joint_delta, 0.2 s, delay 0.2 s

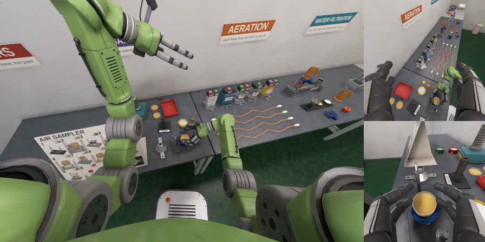R joints 3 -17 64 43 106 -126 38, 448 -1 86, -14 87 -47, 99 16 0, 40, tips 18 -29 146, 18 27 146, -18 33 146, -18 -33 146. L joints 1 25 68 75 118 -161 151, 547 44 530, 51 -64 -57, -78 -63 0, 126, tips 18 74 147, 18 -74 147, -18 -74 147, -18 74 147. Torso joints 704. Base. Camera 106 2 740, 57 2 -82, 3 -100 0

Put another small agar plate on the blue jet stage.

R498511484494492511484501i500500500m500494499r500506499 Lt500500500i500500500m500500500r500500500 B500500500
